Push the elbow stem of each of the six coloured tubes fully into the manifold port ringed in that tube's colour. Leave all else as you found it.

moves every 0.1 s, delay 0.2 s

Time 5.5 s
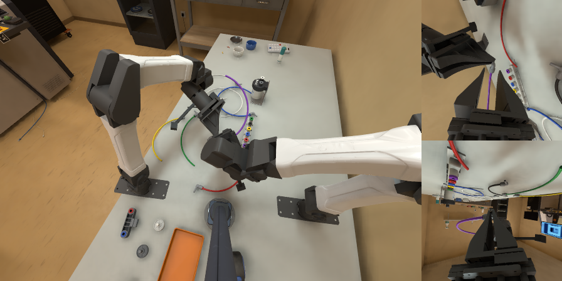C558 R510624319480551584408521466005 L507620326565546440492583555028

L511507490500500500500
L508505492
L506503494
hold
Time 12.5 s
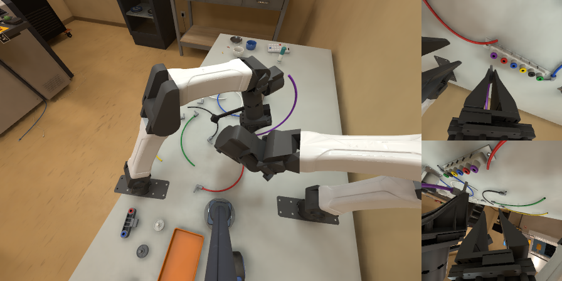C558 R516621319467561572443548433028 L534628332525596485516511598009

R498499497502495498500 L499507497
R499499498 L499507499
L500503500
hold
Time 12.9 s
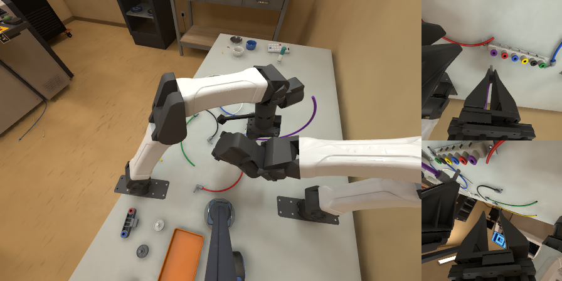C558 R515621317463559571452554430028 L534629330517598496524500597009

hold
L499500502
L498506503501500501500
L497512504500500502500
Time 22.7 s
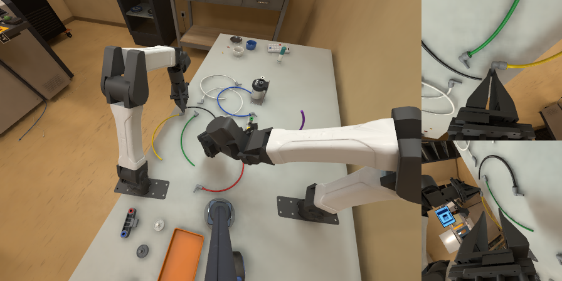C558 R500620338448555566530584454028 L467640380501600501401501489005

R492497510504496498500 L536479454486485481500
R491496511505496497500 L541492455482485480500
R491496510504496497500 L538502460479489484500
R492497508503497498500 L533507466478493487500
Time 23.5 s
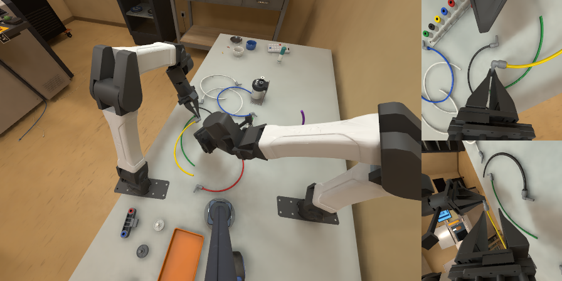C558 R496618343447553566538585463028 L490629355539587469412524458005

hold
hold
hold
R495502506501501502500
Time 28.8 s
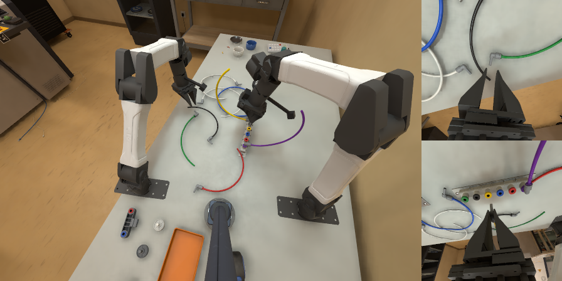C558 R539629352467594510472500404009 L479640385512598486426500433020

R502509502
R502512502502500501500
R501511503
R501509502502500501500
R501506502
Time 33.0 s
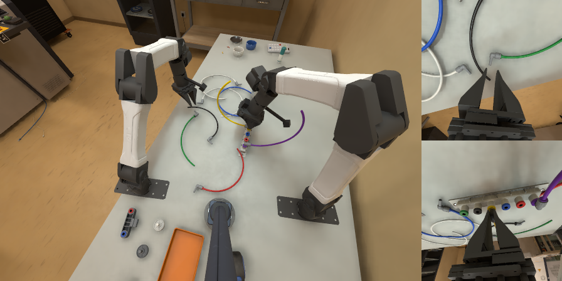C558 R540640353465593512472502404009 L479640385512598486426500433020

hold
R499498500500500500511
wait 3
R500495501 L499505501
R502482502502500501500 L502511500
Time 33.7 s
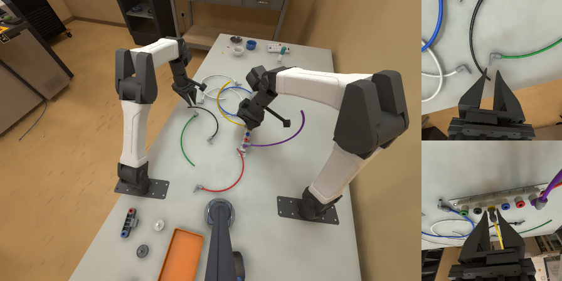C558 R540640352465593512472502404020 L479640385512598486426500433020

R505469501503498503500 L503518499500499502500
R515464497507494506500 L503523499
R522467493511490508508 L504523498
R513475492512490506500 L503520498499500501500
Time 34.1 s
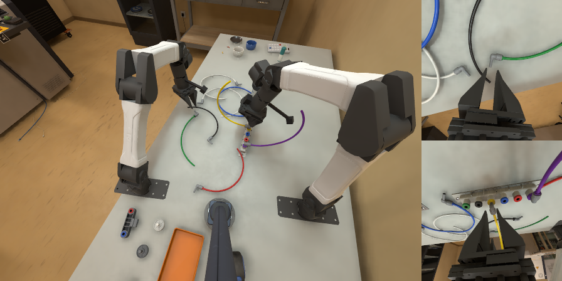C558 R543631353462591514475505403020 L480645385511599487426499432020

R498484494511491502500 L501517498
R494493497 L500514499
R498498498503498500500 L500511498
hold
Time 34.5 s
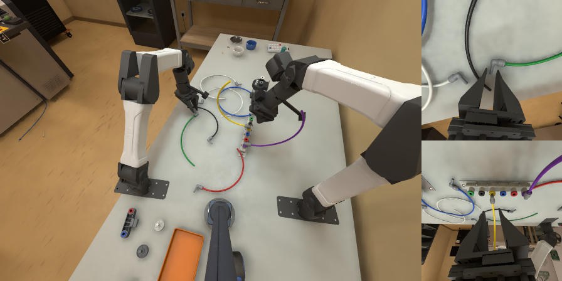C558 R544624350456587522486517403028 L480651384511598486426498432020

L500505499
L500505499500500501480
hold
hold
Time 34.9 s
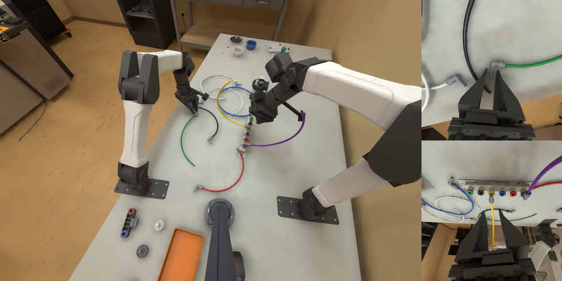C558 R545624350455587522486517403028 L480652384510599486426498432012

L500506500499500500500
hold
L502505500
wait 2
L500486502502499499500
R499498500 L500466502504498498500
R497496499503497500500 L501442502507498496500
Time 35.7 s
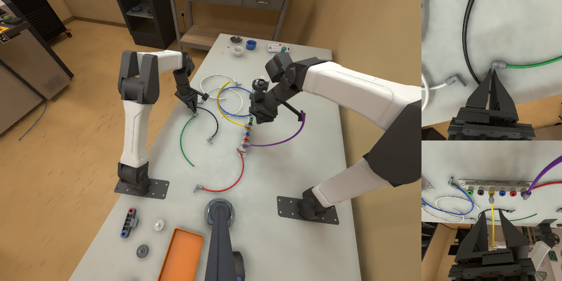C558 R545624350455587522486517403028 L480652384511598486427498432005

R492492498507493499500 L502429501508498493500
R479483493517483498500 L504433493507498482500
R465475489527474497500 L508448482503499473500
R457472488533469497500 L517466466496501475500
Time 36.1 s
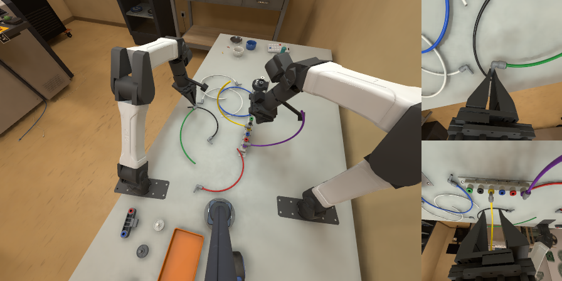C558 R542622349455586524492523403028 L481631385518598494428509431005

R455473492535469498500 L527479456490502481500
R452475497535470497500 L530484454488504484500
R451476501535471496500 L528484457489504484500
R454480502532475496500 L523484461490505485500
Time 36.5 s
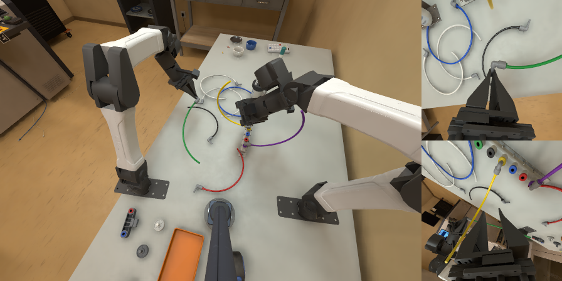C558 R525612346445573539530562427028 L488619371547587487433525430005

R460485501528479496500 L518486464490504488500
R469488500522485497500 L514489473492504491500
R477491500516490498500 L510492480495503494500
R488496499508494499500 L505495489497501496500
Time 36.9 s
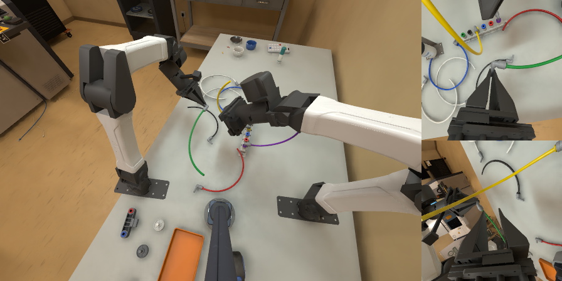C558 R508604347434559547551581470028 L497614357560575472434528430005

L502497494
R498503499
R498503499500500499500 L500498499500500500500
L500498499
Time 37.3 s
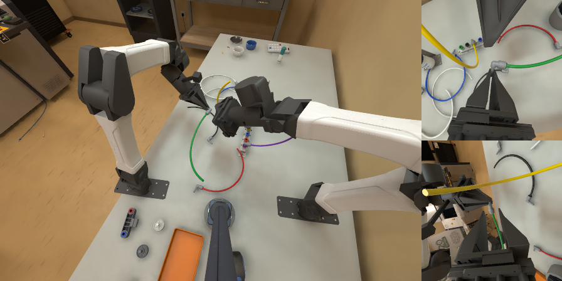C558 R504602347432554549553583482028 L498613353563571469434528431005

hold
R498502500
R489503504500500500500
R481504508500500501500
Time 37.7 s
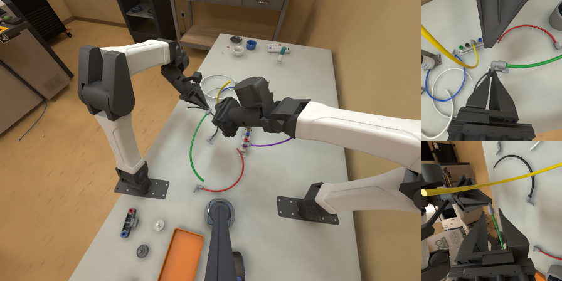C558 R504602347432555549554583482028 L498613353563571468434528430005

R480505509
R486504508
R491503507
R493502505 L501498499
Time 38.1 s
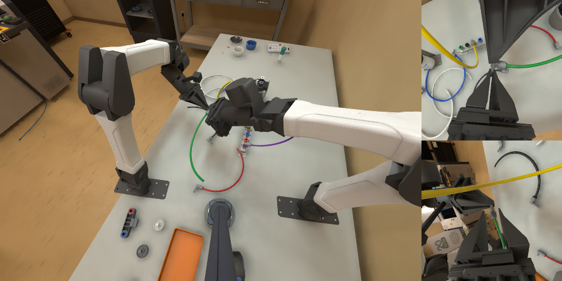C558 R498605349432555548554583482028 L498613353563571468434528430005

hold
R498499502
hold
hold
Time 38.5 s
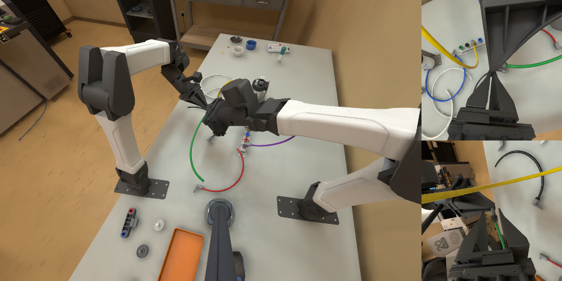C558 R497606350432555548553583482028 L498613353563571468434528430005

R498498501500501501472
hold
hold
hold
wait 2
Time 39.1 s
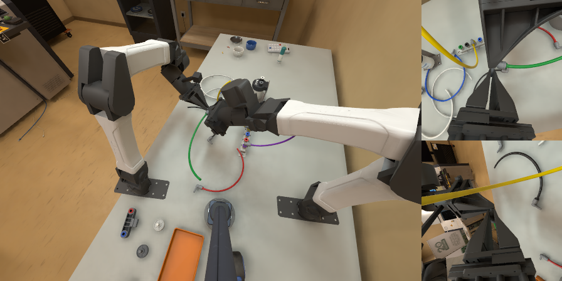C558 R497606350432555549553582481009 L498613353563571468433528431005

hold
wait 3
L501497499500500499515
hold
hold
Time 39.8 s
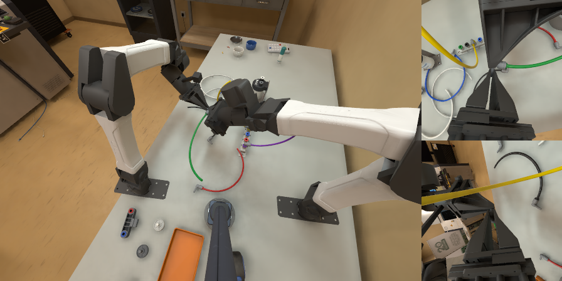C558 R497606350432555549553582481009 L498613353563571468434528431005

hold
R501494501500501501500 L497497502503501499500
R509490502498504502500 L489496505508505499500
R519484500493508504500 L489503500515514499500
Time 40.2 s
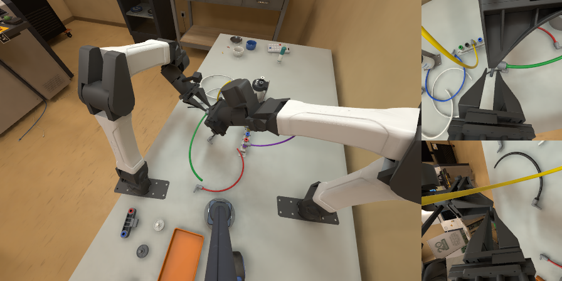C558 R497606351432555549553583481009 L498613353563571469434528431020

R531478500488513506500 L495516489522525498500
R539472502486517507500 L501528477526533498500
R542470501486518509500 L504532471526538498500
R544470500485519510500 L501529471526540498500
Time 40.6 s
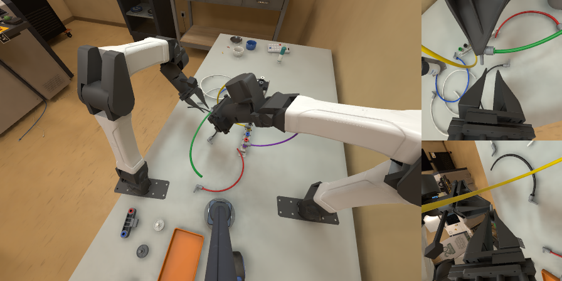C558 R506601351436558550546581464009 L496617351558576471421543456020

R546469501483520511500 L493525474526541498500
R545470505483520512500 L484517477526540499500
R543473510482520514500 L478510478525541500500
R540479515482520514500 L475504481523542500500
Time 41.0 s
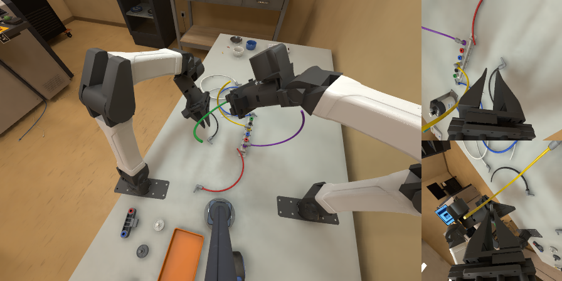C558 R523591351442562553523575438009 L495628340544585471415550518020

R535486519481520513500 L476502484521543501500
R529500522480518510500 L481501486520544503500
R523515524478516507500 L488502488519545504500
R517529523477514503500 L496503493517546505500
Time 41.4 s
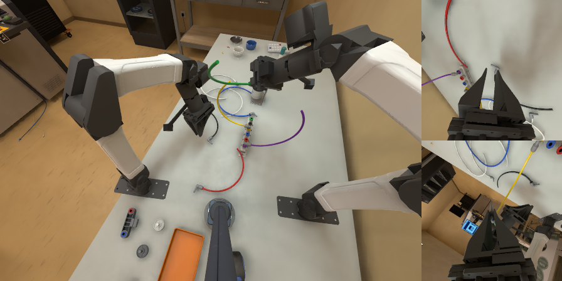C558 R538584358445565553491559419009 L486630334529593478443535575020

R512539522477512500500 L504504498516546507500
R507544516478510497500 L511504503515546508500
R503547510479508494500 L516503507514546510500
R501549504480506492500 L521503510513546511500
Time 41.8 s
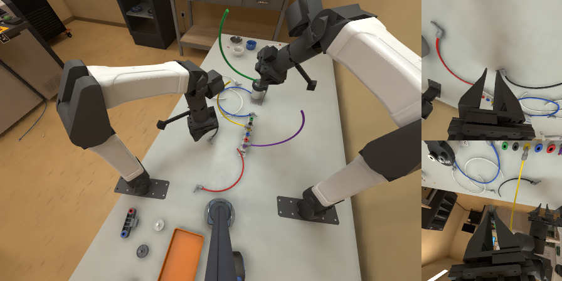C558 R544596367452577541475532409009 L486631332512599489498512599020

R503552501480506490500 L526505513512545511500
R502553497482504490500 L525509511511541510500
R500552494486503491500 L520514508508533510500
R500543493491501493500 L514515504505523508500
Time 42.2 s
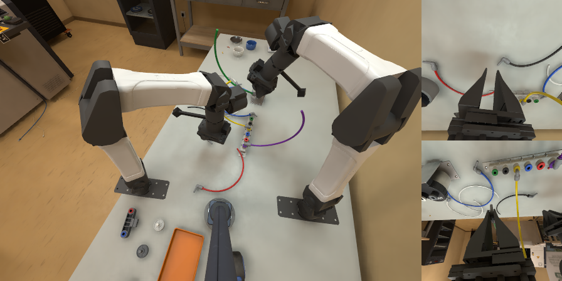C558 R545615369464591522469510406009 L495633336496600505556499583020

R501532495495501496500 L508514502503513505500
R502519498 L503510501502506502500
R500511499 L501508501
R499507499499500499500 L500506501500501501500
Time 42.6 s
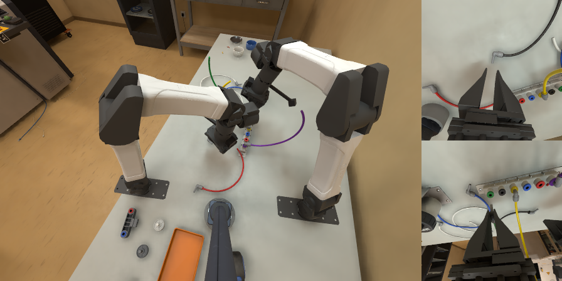C558 R545630367471595513468503405009 L499638337490599514577499564020

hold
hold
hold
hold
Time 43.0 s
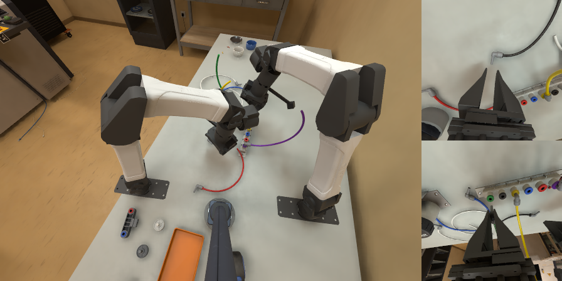C558 R545631366471595512468502405009 L499639338489598514577500563020

hold
R500504501499500497500
R500506501498500494500
R500507501497501492500
R500507501497501492500
R500505501497500493500
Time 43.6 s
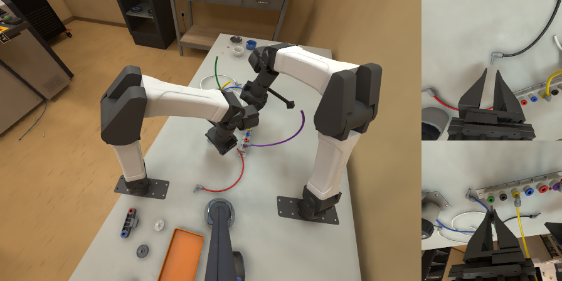C558 R545633367476596510468502405009 L499639338489598514577499563020

R501504501498500495500
hold
hold
hold
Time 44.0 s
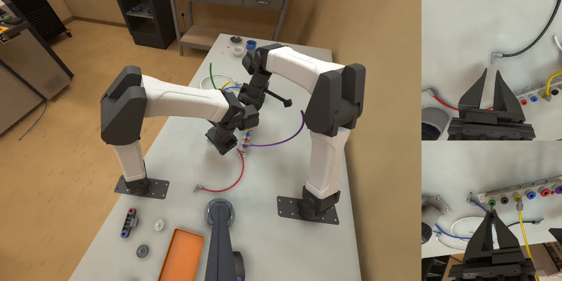C558 R545635367484598508468502405009 L499639338489598514577499563020

R498502499499500501500
R497503498500500501500
R496504497500500501500
R499505498
R499505499499500500500
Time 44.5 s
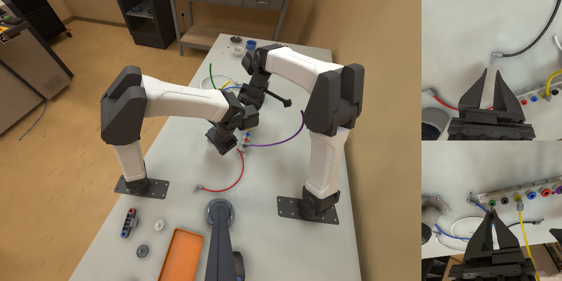C558 R545635367483598508468502405009 L499639338489598514577499563020

R499506500
R500508500
R499510499
R498509498
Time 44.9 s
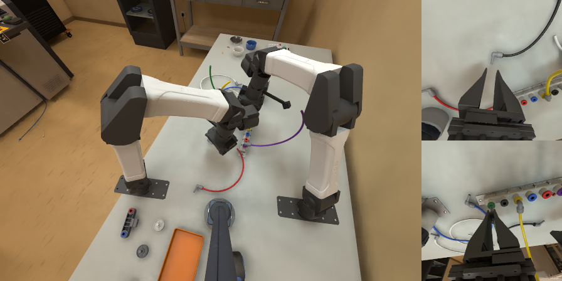C558 R545637367483598507467501405009 L499639338489598514577499563020

hold
hold
R502522492494500498500
R505536486490500497500
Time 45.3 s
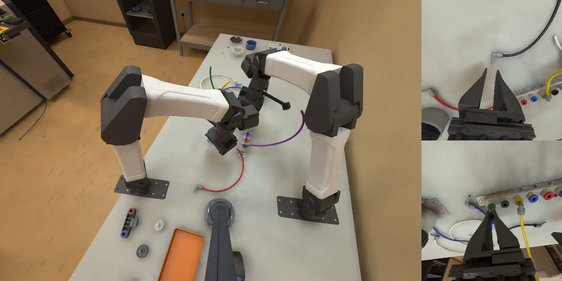C558 R545638367483598508467502405009 L499639338489598514577499563020

R507544481486500496500
R508549474483500495500
R511556470481500493500
R513562466478500492500
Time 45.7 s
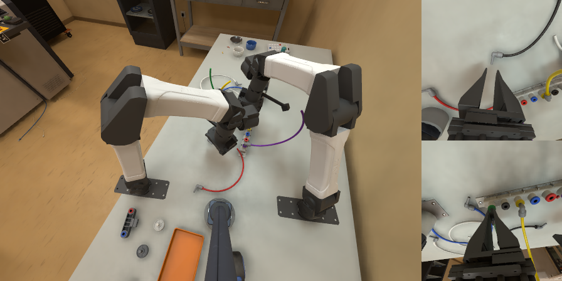C558 R545640366483598507467501405009 L499639338489598514577499563020

R500500500500500500500 L500500500500500500500
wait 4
R499499501500500501500
R498494503502500501500
R497491504503499502500
R498490505
R497496502501499501500
R499502500499500501500
R500502500
R498502500
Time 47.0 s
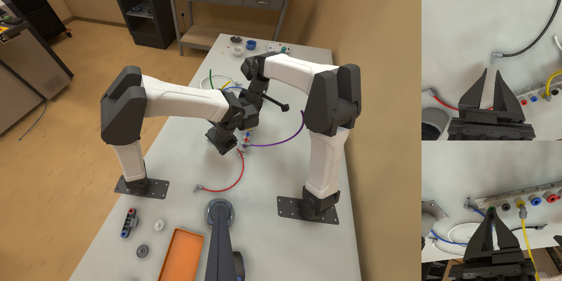C558 R545640367483598507467501405009 L499639338489598514577500563020

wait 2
R499502499499500500511
hold
R500502500
hold
R500495501500500501500 L499505501
R502482503500500502500 L497514503500499500500
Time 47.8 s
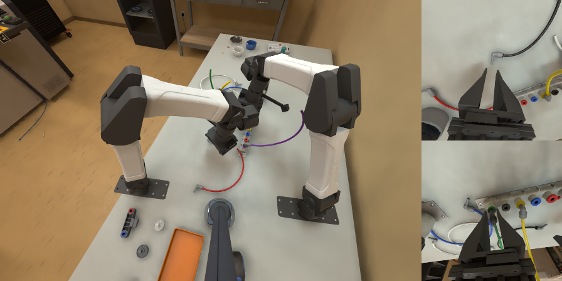C558 R545641367483598507467501405020 L499639338489598514577500563020

R505472503500499504500 L497521503500499501500
R510467503501499507500 L497524503
R511471499501497508508 L498523503
R506477495501494506500 L498519502
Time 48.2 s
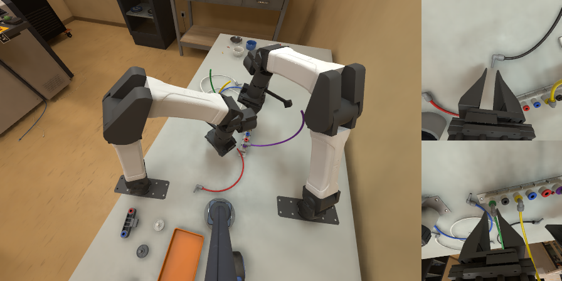C558 R547632368478597507468499405020 L499645339489598514577500564020

R500485494501494504500 L499514502
L499511502
L498508501
L498505501500500501500
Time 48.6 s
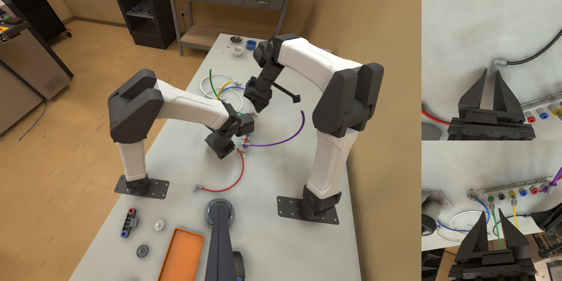C558 R549627366472596506474498403028 L498651339489598514577500564020

hold
hold
L500502501500500500480
L500502501
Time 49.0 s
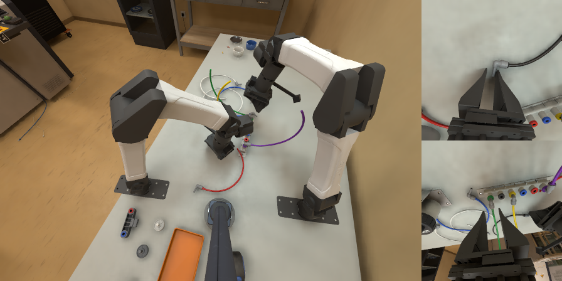C558 R548627366472596506474498403028 L498652339488598513576500565020

hold
hold
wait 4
L501485501
L501466500501500499500
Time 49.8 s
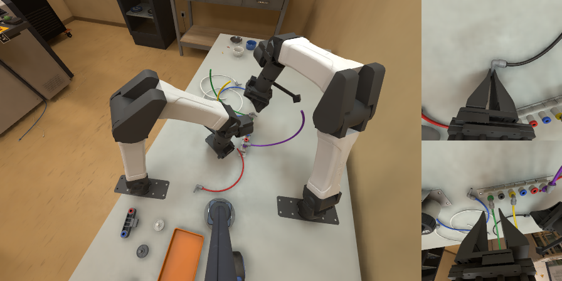C558 R548627366472596506474498403028 L498652339488598513576500565005

R500497498501499501500 L502448501
R500495496502497502500 L503439500502498497500
R501487490506493504500 L508437500507488492500
R500478485511489506500 L511440500512478485500
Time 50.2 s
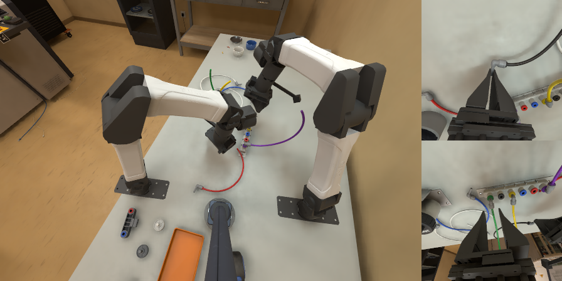C558 R549626366471596506475499403028 L499635339490598514576499565005

R496476482513487505500 L510448501510469479500
R491481484513487503500 L505453502505464475500
R488486485512487500500 L502453501499463473500
R486488484512487499500 L499452500495463471500
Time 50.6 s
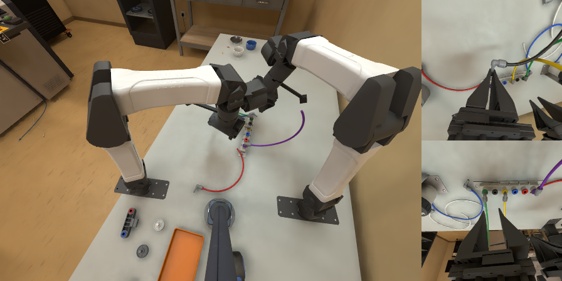C558 R547618360464592515491513401028 L503615340507597525543475587005

R485487484513488499500 L496452499491464471500
R485487484513489498500 L494453498488465472500
R484488484513489498500 L491456496485465473500
R483489484514489498500 L489462495483465474500
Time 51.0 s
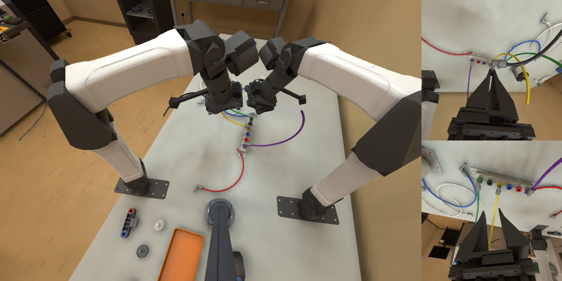C558 R541614353463590524507528404028 L502598340532592524486480597005

R482491483515489498500 L487473496479465477500
R481491483515489498500 L487486499475465481500
R479493483515489498500 L490503504470466486500
R477494484515489498500 L495517506466468490500
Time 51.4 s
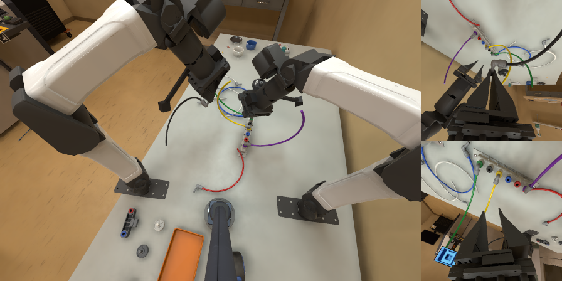C558 R534610346461585535522545413028 L498587339549585519441517579005

R475496484516489498500 L500528504462471493500
R474496485516489498500 L504534501459473496500
R474496484516488498500 L508538498457476499500
R474495483515488498500 L511537496457478501500
